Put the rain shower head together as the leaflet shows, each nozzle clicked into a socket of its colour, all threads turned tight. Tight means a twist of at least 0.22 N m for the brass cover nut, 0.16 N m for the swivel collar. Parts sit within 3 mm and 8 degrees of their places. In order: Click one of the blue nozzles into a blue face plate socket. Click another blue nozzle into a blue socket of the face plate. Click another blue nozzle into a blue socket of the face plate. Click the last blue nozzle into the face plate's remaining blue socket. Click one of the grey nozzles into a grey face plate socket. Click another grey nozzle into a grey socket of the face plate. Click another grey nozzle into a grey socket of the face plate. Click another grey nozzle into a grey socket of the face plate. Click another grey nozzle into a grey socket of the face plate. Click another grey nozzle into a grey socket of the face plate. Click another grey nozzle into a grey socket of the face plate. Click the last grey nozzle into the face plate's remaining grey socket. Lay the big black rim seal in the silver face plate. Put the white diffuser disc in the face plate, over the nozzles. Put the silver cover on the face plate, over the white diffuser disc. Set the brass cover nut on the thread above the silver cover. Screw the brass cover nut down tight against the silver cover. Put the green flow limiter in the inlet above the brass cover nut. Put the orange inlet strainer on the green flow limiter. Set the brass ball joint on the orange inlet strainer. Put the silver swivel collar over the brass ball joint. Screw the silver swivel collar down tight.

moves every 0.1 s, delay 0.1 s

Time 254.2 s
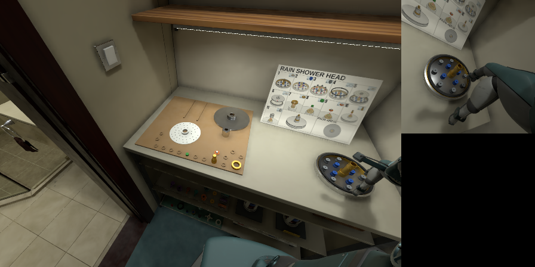C547 R635622307500600500583500556090t515494624i524596627m506600626e546536242

R465500520500489500500t500510500i500492499m500488500
R457504524500487500500t500509500i500491500m500488500
R454505526500486500500t500509500i500491500m500488500
R452505528500485501500t500509500i500491500m500495500
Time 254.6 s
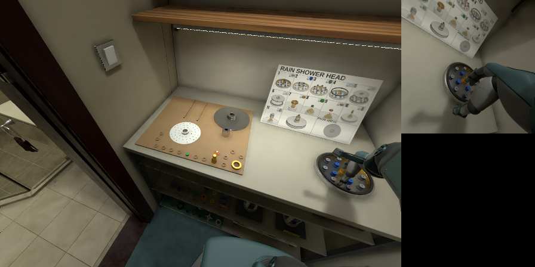C547 R618622317501600500570500571061t515508625i524584626m506584626e541537236

R451505529500485501500t500507500i500496500m500495500
R451505528500484501500t500502500i500496500m500496500
R451504528500484501500t500502500
R450504529501484501500t500502499i500497499m500498499
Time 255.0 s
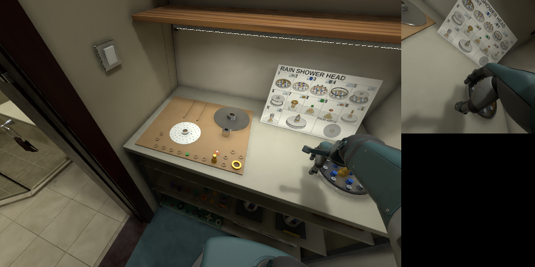C547 R601623326501600499555500584050t515514625i524579626m506579626e542538233

R450504529501484501500t500511498i500494499m500494498
R450504528500484501500t500501500i500501500m501500500
R449503528500484501500t500498500i500502500m500502500
R449503528501485501500m500503501
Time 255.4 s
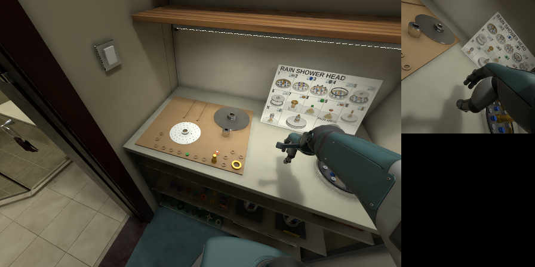C547 R581625338501600499533501594042t515519624i524576625m507576625e546537233

R449503528501485501500
R449503527500486501500
R449503527500486501500
R450503527501487501500
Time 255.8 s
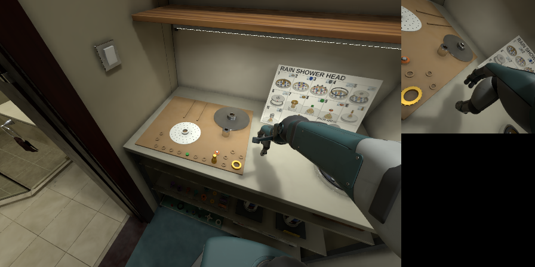C547 R561626349500600499512501599047t515516624i524578625m506578625e550536239

R450502527501487501500
R449502527500488501500
R449503527500489501500
R450503526501489501500
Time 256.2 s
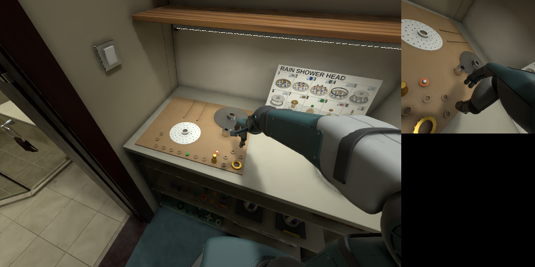C547 R541627360500600499494501600047t515516624i524578625m506578625e551536251

R450503526501490501500
R451503526500491501500
R451503526500491500500
R450503526501491500500
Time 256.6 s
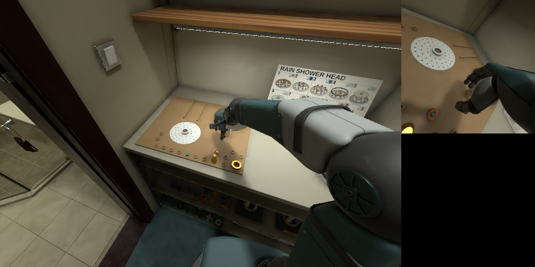C547 R521628371500600499479501598047t515516624i524578625m506578625e547538264

R450503526501492501500
R451503526501493501500
R453503525501493501500
R456503523500494500500
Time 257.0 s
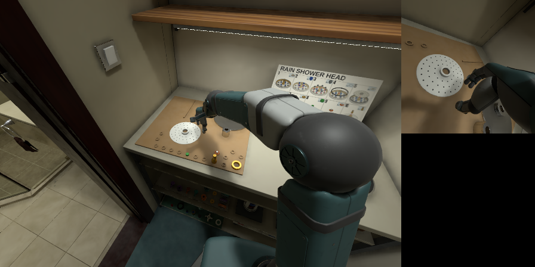C547 R500629382500600500468500595047t515516624i524578625m506578625e541543277

R462503520500495500500
R474504513501497501500
R486506507
R494504502
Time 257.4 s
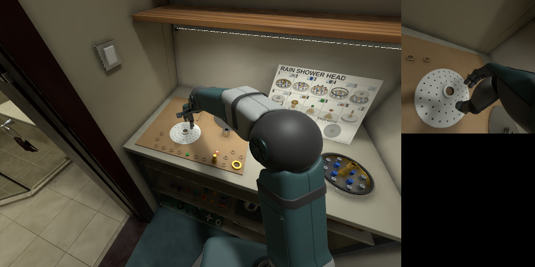C547 R486631390500600500462500592047t515516624i524578625m506578625e533550288

R498502501500499500500
hold
R500499500500500500500
hold
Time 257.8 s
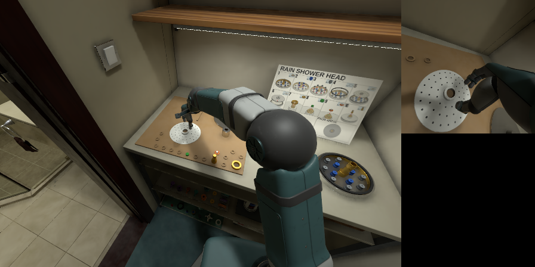C547 R486632390500600500461500592047t515516624i524578625m506578625e533550288

hold
hold
hold
hold
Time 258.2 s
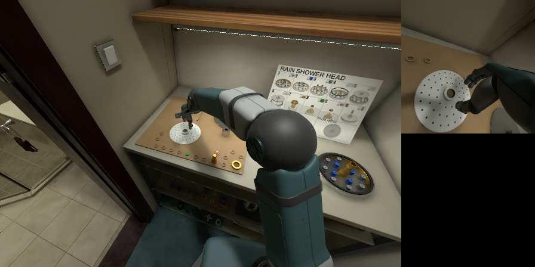C547 R486632390500600500461500592047t515516624i524578625m506578625e533550288

R496505498500499500500
R491511496500498500500
R489517495500498500500
R491520495500498500500
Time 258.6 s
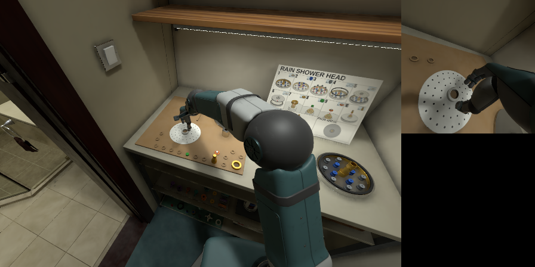C547 R483635389500600500460500591047t515516624i524578625m506578625e532551289

R494519497
R498515499
hold
R500502500
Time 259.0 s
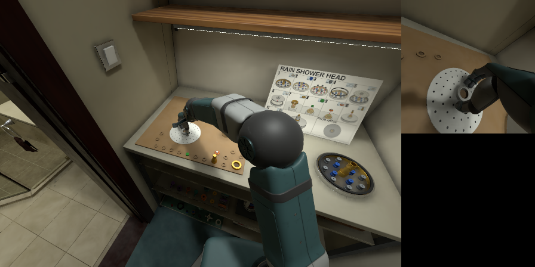C547 R481642388500600500458500591047t515516624i524578625m506578625e530552291

hold
hold
Rt500506500i500496500m500495500
hold
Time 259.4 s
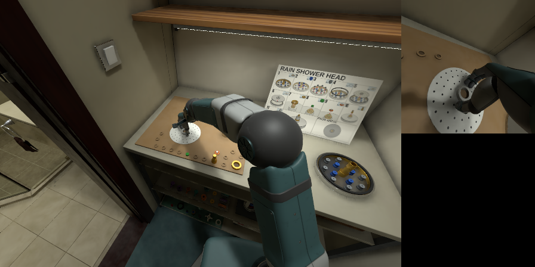C547 R481642388500600500458500591047t515516624i524578625m506578625e530553291

Ri500496500m500495500
Rt500504500i500496500m500495500
Rt500503500i500496500m500495500
Rt500503500i500496500m500495500
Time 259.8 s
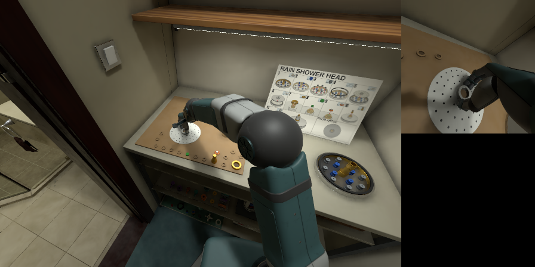C547 R481642388500600500458500591035t515522624i524572625m506571625e530553291

Rt500499500i500496500m500500499
Rt500503499i500499500m500498499
Rt500509498i500498499m500496498
Rt501513498i499497499m500494499
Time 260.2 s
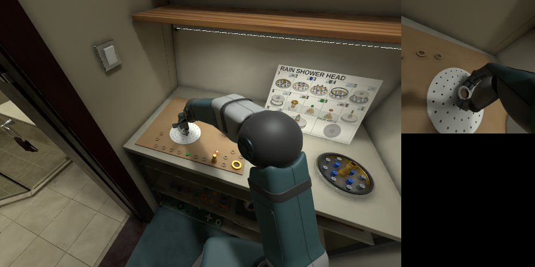C547 R481642388500600500458500591033t515522624i524570625m506570625e530552291

Rt501511498
Ri499496499
Ri500495499
hold
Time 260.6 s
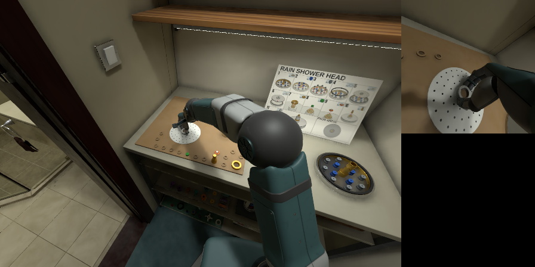C547 R481642388500600500458500591031t515524624i523570625m506569625e530552291

hold
R500493500
R501488499
R506486497501501500500
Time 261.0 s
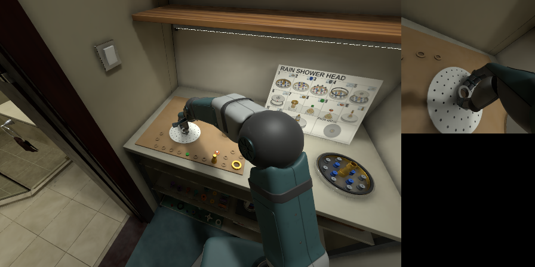C547 R481641388500600500458500591031t516524624i524570625m506569625e530552290

R514488495500502500500t500511498m500494498
R527488491500504500500t500512497i499495499m500493497
R539486486500506500500t501514497i499494499m500492497
R547485483500507500500t501515497i499493499
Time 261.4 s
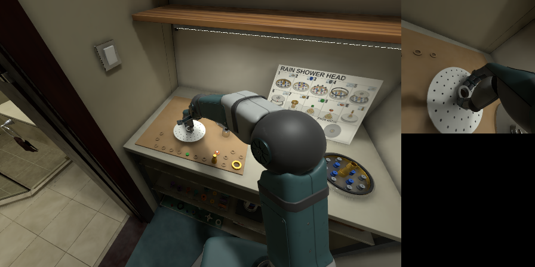C547 R490635385500600500462500593031t516524624i524570625m507569625e534549286

R549485483500508500500
R550485483499508500500
R550485483499508499500
R551485483500509499500
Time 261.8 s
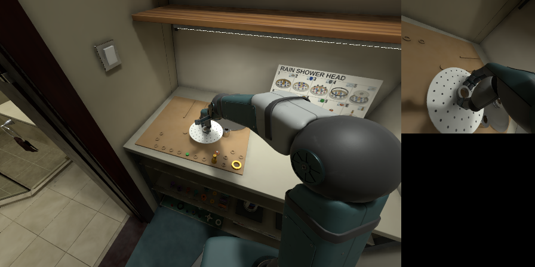C547 R510629378500600500474500596030t516524624i524569625m507569625e542542274

R551485483500510500500
R551484483499510500500
R552485483499510499500
R552486483500511499500
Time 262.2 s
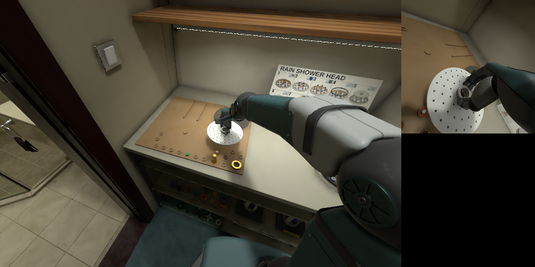C547 R531622370499600500488500599030t516524624i524569625m507569625e549538262

R553487483500512500500
R553488483499512500500
R553490483499512499500
R554492482500513499500
